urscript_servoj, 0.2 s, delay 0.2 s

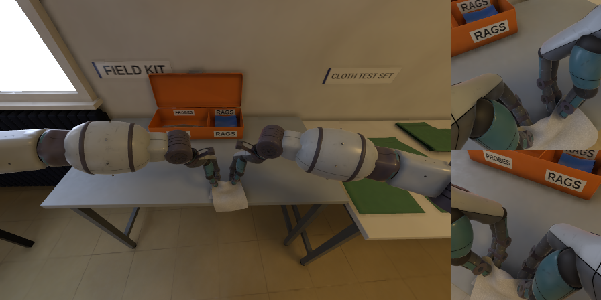R joints 88 47 -83 116 66 -63 69, 585 -37 879, -43 30 -85, 90 18 -39, 0, tips 23 50 152, 30 70 154, 6 68 154. L joints 103 48 -104 118 64 -52 78, 577 42 873, -38 -30 -88, -92 16 35, 0, tips 22 -51 151, 29 -71 153, 6 -70 152. Torso joints 483. Base. Head 0 45. Camera 196 0 1448, 71 0 -71, 0 -100 0
servoj([1.5303, 0.8264, -1.4524, 2.0178, 1.1561, -1.1002, 1.1973]) # right
rq_move(255) # right
set_thumb([0.023, 0.050, 0.152]) # right
set_index([0.030, 0.070, 0.154]) # right
set_middle([0.006, 0.068, 0.154]) # right
servoj([1.8031, 0.8345, -1.8098, 2.0640, 1.1125, -0.9096, 1.3659]) # left
rq_move(255) # left
set_thumb([0.022, -0.051, 0.151]) # left
set_index([0.029, -0.071, 0.153]) # left
set_middle([0.006, -0.070, 0.152]) # left
set_torso([0.483])
set_base([0.000, 0.000, 0.0000])
set_head([0.0012, 0.7863])

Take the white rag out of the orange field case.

servoj([1.5380, 0.7914, -1.4454, 1.9267, 1.3015, -1.1487, 1.1369]) # right
set_thumb([0.024, 0.069, 0.144]) # right
set_index([0.029, 0.055, 0.148]) # right
set_middle([0.006, 0.062, 0.151]) # right
servoj([1.8063, 0.8021, -1.8024, 1.9711, 1.3230, -0.9314, 1.2451]) # left
set_thumb([0.023, -0.066, 0.145]) # left
set_index([0.029, -0.060, 0.149]) # left
set_middle([0.006, -0.067, 0.151]) # left
set_base([0.000, 0.000, -0.0001])
